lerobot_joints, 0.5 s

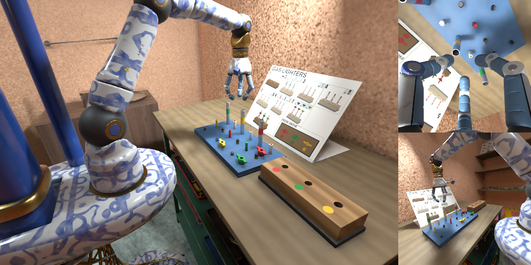R joints -28 32 -17 78 10 72 -101, 560 150 195, -1 0 -100, -35 94 1, 37, tips 0 -27 147, 23 13 146, -23 13 146. Torso joints 527. Base. Camera 102 -544 456, 33 83 -45, 92 -40 -6
{"j1.pos": -27.9, "j2.pos": 32.0, "j3.pos": -17.3, "j4.pos": 77.7, "j5.pos": 9.8, "j6.pos": 72.0, "j7.pos": -100.6, "grip.pos": 26, "thumb_x.pos": 0.0, "thumb_y.pos": -26.9, "thumb_z.pos": 146.6, "index_x.pos": 22.8, "index_y.pos": 13.1, "index_z.pos": 146.2, "middle_x.pos": -22.8, "middle_y.pos": 13.1, "middle_z.pos": 146.2, "t1.pos": 526.9, "forward.pos": 0.0, "left.pos": 0.0, "turn_left.pos": 0.0}

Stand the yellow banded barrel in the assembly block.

{"j1.pos": -25.9, "j2.pos": 35.3, "j3.pos": -16.5, "j4.pos": 79.0, "j5.pos": 10.5, "j6.pos": 67.5, "j7.pos": -102.4, "grip.pos": 17, "thumb_x.pos": 0.0, "thumb_y.pos": -19.5, "thumb_z.pos": 144.7, "index_x.pos": 14.8, "index_y.pos": 8.6, "index_z.pos": 144.3, "middle_x.pos": -14.8, "middle_y.pos": 8.7, "middle_z.pos": 144.3, "t1.pos": 526.9, "forward.pos": -0.2, "left.pos": 0.1, "turn_left.pos": 0.0}
